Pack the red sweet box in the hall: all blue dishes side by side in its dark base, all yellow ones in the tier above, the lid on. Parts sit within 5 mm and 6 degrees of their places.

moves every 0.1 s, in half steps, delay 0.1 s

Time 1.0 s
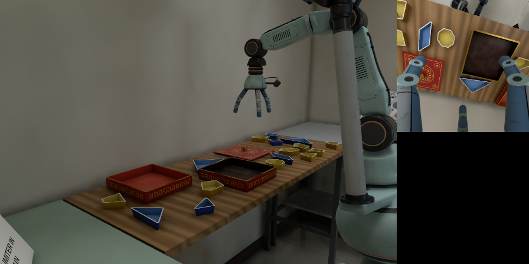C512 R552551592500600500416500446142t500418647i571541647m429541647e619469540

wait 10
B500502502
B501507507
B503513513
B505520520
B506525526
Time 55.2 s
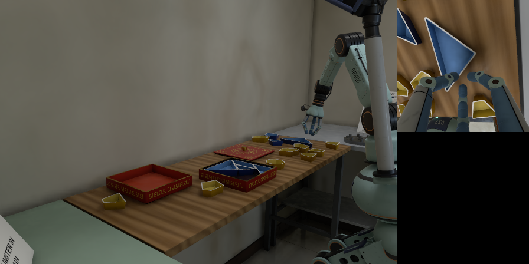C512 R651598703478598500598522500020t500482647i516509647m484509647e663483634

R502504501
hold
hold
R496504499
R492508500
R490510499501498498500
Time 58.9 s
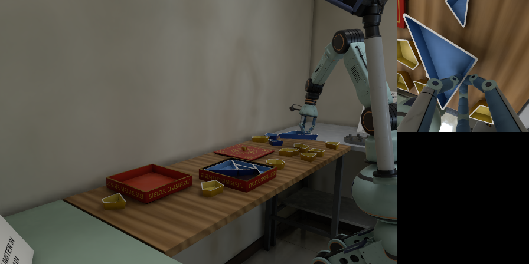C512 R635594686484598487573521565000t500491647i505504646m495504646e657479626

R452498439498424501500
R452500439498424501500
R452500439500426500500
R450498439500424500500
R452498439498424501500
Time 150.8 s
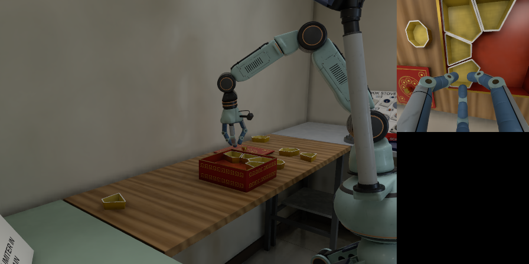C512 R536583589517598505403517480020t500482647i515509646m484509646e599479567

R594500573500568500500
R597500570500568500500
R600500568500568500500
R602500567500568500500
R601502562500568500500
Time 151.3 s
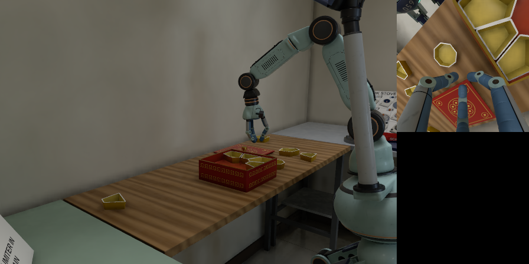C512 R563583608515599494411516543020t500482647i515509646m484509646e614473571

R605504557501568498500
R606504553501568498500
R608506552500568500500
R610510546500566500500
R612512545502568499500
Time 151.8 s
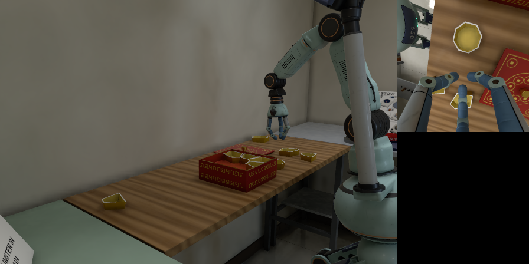C512 R593585623507599485456517588020t500482647i515509646m484509646e624470572

R611516540502566499500
R610522536501564498500
R607528535501562498500
R588536528501552498500
R569542521501540498500
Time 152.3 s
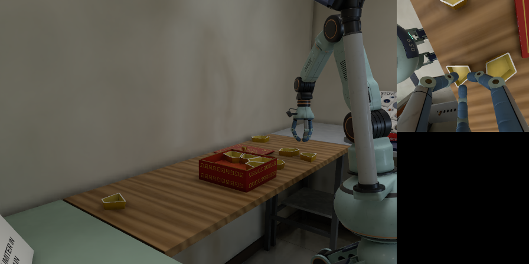C512 R621592632497599484514517598020t500482647i515509646m484509646e629471578

R540540513503524497500
R519532507503510497500
R506520502501504498500
hold
R500500500
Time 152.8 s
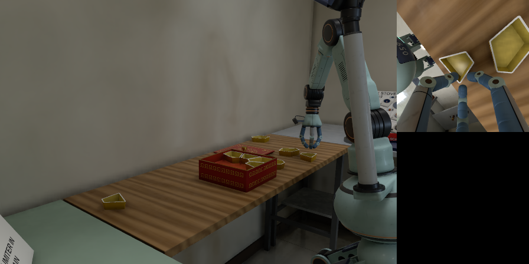C512 R627599634496599485526516595020t500482647i515509646m484509646e630473583

hold
hold
R497504503500498500500
R495508505
R494512509500498500500
R494514509
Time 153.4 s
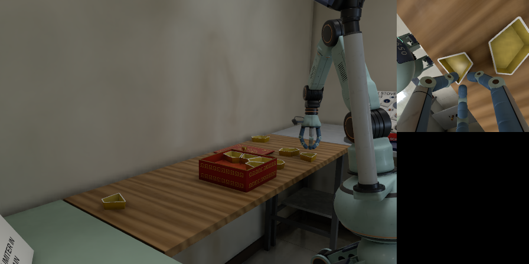C512 R627600635496599485525516596020t500482647i515509646m484509646e629474585

R494516507
R497520503
R499526502
R500530500
R500524500
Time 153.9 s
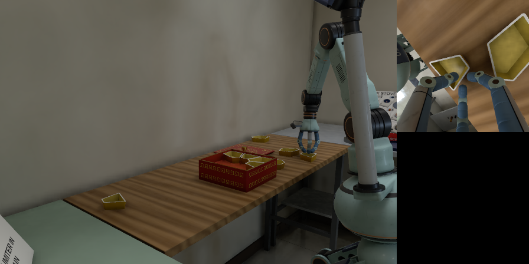C512 R626607636497599485525516596020t500482647i515509646m484509646e629477590

R500516500502498501500
R500508500
hold
hold
Rt500505500i496498500m504498500
hold
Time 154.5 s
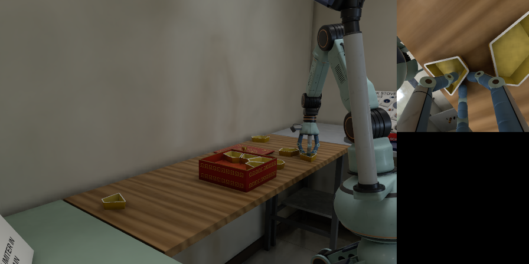C512 R626609636496599485524515596019t500483647i515509646m485509646e628477591

Rt500505500i496498500
Rt500505500i496497500m504498500
Rt500505500i496497500m504498500
Rt500505500i496497500
Rt500500499i495497500m504498500
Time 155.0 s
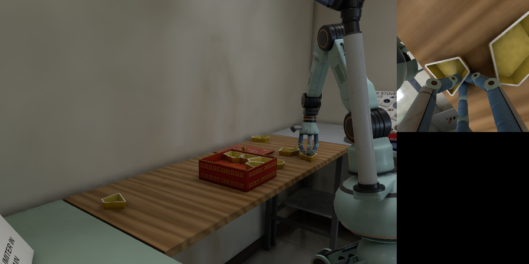C512 R626609636496599485524515596006t500490647i510506647m490506647e628477591

Ri495497499m499500500
Rt500502499i496497499m500499500
Rt500512495i491494494m509494494
Rt500520490i483489487m519489487
R500498500t500523486i477485480m525485481
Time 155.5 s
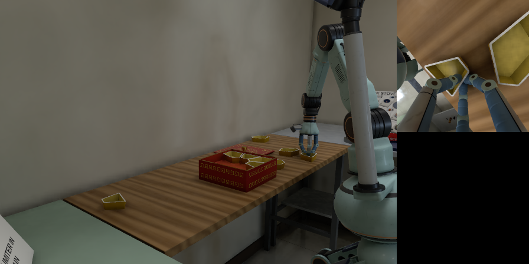C512 R626609636496599485524515596000t500491646i505505646m493505645e628477591

R496482499500498500500i478484480m522485482
R490464497500494500500m522486482
R472444490498480499500
R448432484498464499500
R426438476500448500500
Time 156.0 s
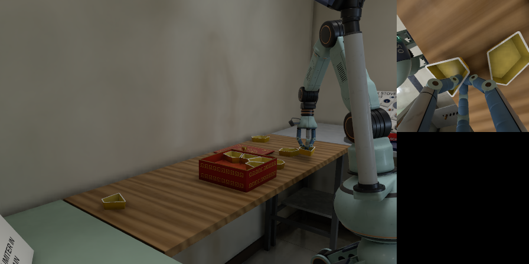C512 R620597634499599485509515598000t500492646i505505646m494505645e628473582

R409448469499436502500
R399460467498430501500
R397470466498428499500
R396480462499426502500i479483481
R397486458499424502500
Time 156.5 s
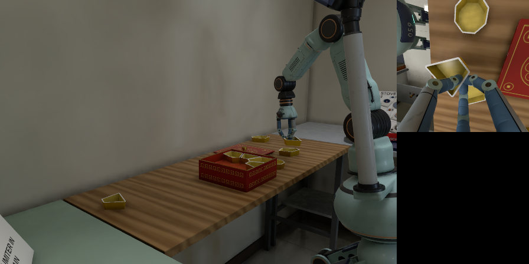C512 R592587625509599488446515583000t500492646i505505646m494505645e623471573

R400490456498426501500i477485480
R399492452498426501500
R400496448499424502500
R405498445499426502500
R404498441498424501500
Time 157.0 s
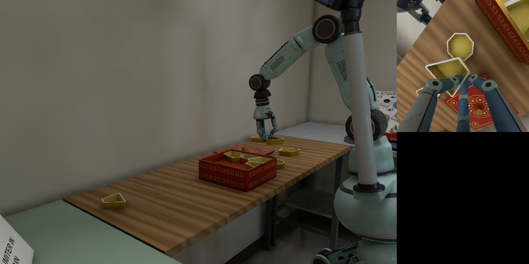C512 R567585613515599495407516533000t500492646i505505646m494505645e616473572

R408500440498426501500
R409500436499424502500
R412500433499424502500
R413500429500424500500
R414500427500426500500
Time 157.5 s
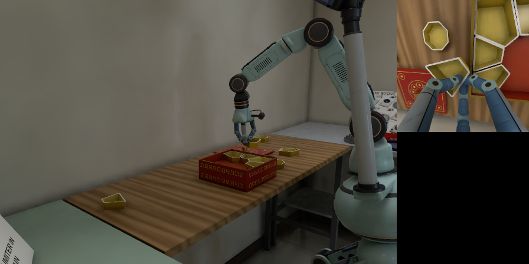C512 R542585596515599506409516463000t500492646i505505646m494505645e605476569

R416500426498426501500
R419500424498426501500
R431500434499436502500
R443502443499446502500
R459504460499460502500
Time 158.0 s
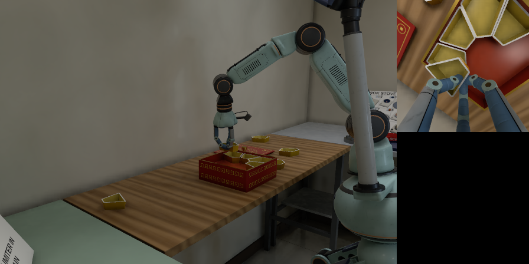C512 R519585575508599514455516412000t500492646i505505646m494505645e592482561

R474506474499474502500
R485504488
hold
R500500500500500500500
hold
hold
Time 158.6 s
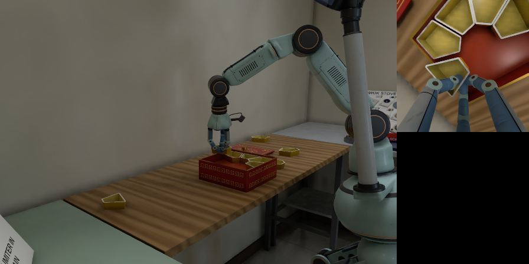C512 R515586572506599514466515407000t500492646i505505646m494505645e590484559

R501504502501498498500
R501508502503498495500
R500512500503498495500
R500514500
R502520501
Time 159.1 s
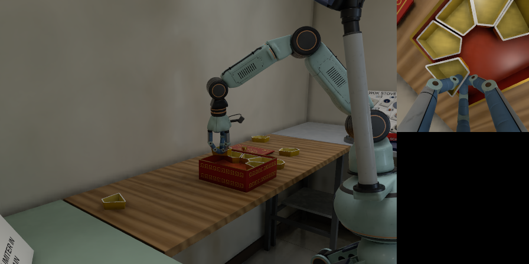C512 R515588572508598516468518407000t500492646i505505646m494505645e588485559

R502524501
R499528502
R499528504
R499526504
R501520504
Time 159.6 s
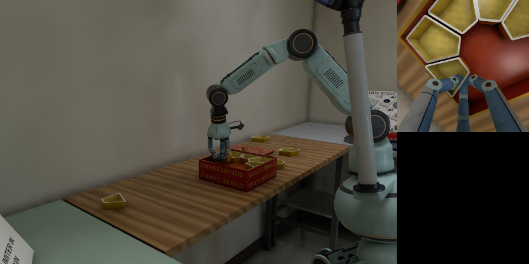C512 R516595573508598516468518407000t500492646i505505646m494505645e585487560

R501512502
R500506500
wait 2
R500500500
hold
Rt500516491i482488486m517489488
Rt500506497i494496496m506496496
Rt500499500i501500500m499500500
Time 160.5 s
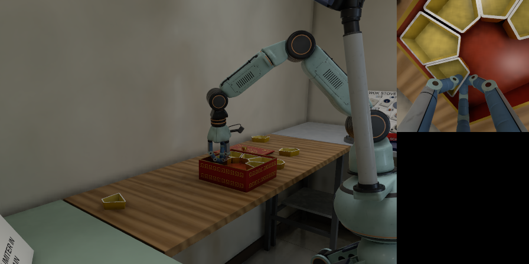C512 R516598573508598516468518407000t500492646i505505646m494505645e584488560

Rt500497500i502501500m497501500
Rt500495500i504502500m496502500
Rt500492499i508503500m494503500
Ri508503500m494502501
Rt500496500m495502501
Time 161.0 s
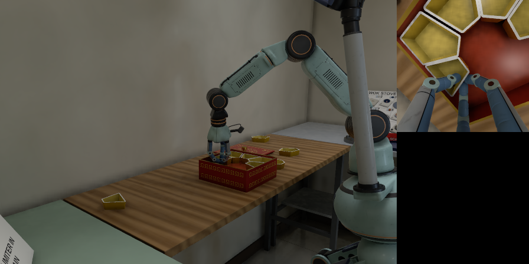C512 R516598573508598516468518407013t500484646i511508646m489508645e584488560

hold
R499500498m498500501
R497498495
R499490496
R501480498
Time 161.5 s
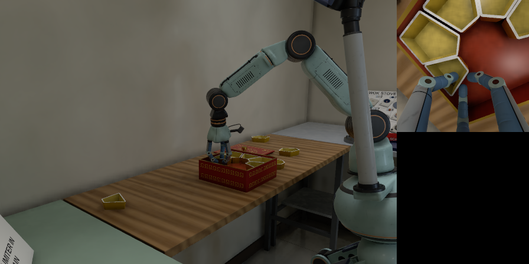C512 R515597572508598516468518407020t500481646i515509646m485509647e584488560

R500468500
R501460504
R510450525
R521448553
R530464581
